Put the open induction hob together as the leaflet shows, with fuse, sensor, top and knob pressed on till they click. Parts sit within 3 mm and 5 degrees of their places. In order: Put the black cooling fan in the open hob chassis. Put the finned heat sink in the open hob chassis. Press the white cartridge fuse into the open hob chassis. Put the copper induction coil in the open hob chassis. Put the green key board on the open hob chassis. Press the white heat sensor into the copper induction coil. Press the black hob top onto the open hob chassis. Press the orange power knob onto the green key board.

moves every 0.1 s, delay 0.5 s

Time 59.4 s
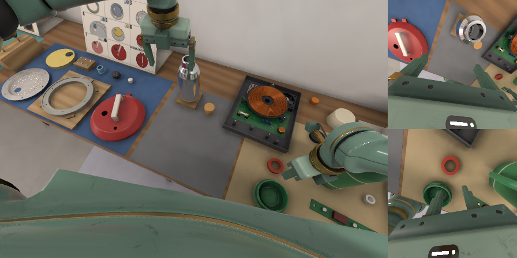C562 R576626277500600501597500523046e634554240 L483586349500600501598500482110e417533318

R539504470500525500500
R529512477500518500500
R519520486500511500500
R509525493
R502524497
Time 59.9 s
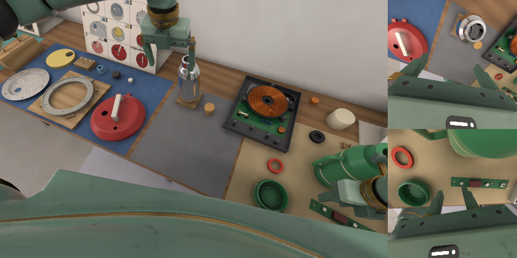C562 R599627259500600500596500473044e638537212 L483586349500600501598500482110e418533318

R499514499500500499500
hold
hold
hold
hold
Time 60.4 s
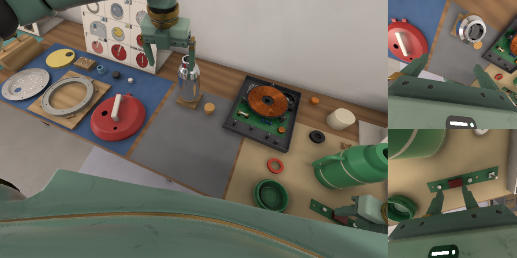C562 R610636251500600500587500451044e636531204 L483586349500600501598500482110e417533318

hold
R501500500
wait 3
R503506500
R507513500499499501500
R506516499
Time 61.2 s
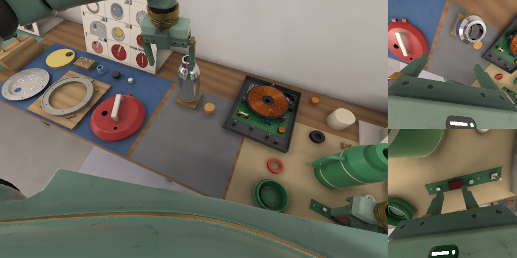C562 R610639251501600500587500451044e637533206 L483586349500600501598500482110e418533318

R503515499
R501509499
hold
hold
R500499500500500500460
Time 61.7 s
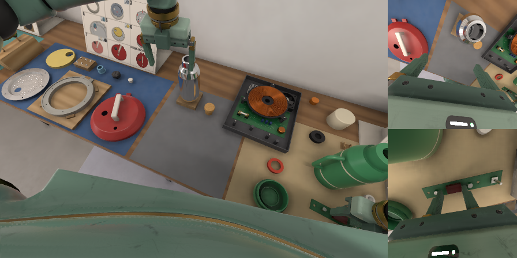C562 R612642251500600500587500452044e637534207 L483586349500600501598500482110e418533318

R500500500500500500460
R500500500500500500461
hold
R499497500
R498486501
R494474504
